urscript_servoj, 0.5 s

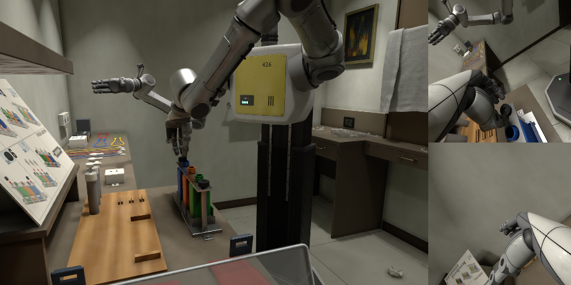R joints -28 45 55 113 -79 43 -123, 410 -561 375, 76 65 -3, 65 -76 -9, 104, tips 9 -10 133, 25 112 135, 7 113 135, -11 113 131. L joints 109 34 -124 108 -10 21 89, 443 -79 156, -1 1 -100, 39 92 0, 32, tips 15 -27 134, 26 -75 135, 6 -75 135, -11 -44 71. Torso joints 723. Base. Camera 1033 573 361, -74 -65 -20, -66 75 -1
servoj([-0.4863, 0.7850, 0.9604, 1.9794, -1.3828, 0.7550, -2.1423]) # right
rq_move(0) # right
set_thumb([0.009, -0.010, 0.133]) # right
set_index([0.025, 0.112, 0.135]) # right
set_middle([0.007, 0.113, 0.135]) # right
set_ring([-0.011, 0.113, 0.131]) # right
servoj([1.9086, 0.5879, -2.1653, 1.8791, -0.1783, 0.3730, 1.5566]) # left
rq_move(177) # left
set_thumb([0.015, -0.027, 0.134]) # left
set_index([0.026, -0.075, 0.135]) # left
set_middle([0.006, -0.075, 0.135]) # left
set_ring([-0.011, -0.044, 0.071]) # left
set_torso([0.723])
set_base([0.000, 0.000, 0.0000])

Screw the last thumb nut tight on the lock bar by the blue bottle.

servoj([-0.4859, 0.7861, 0.9593, 1.9785, -1.3842, 0.7543, -2.1411]) # right
servoj([2.0497, 0.5321, -2.2614, 2.2967, 0.2187, -0.6291, 2.1588]) # left
set_thumb([0.014, -0.026, 0.134]) # left
set_ring([-0.011, -0.044, 0.070]) # left
set_base([0.000, 0.000, -0.0002])
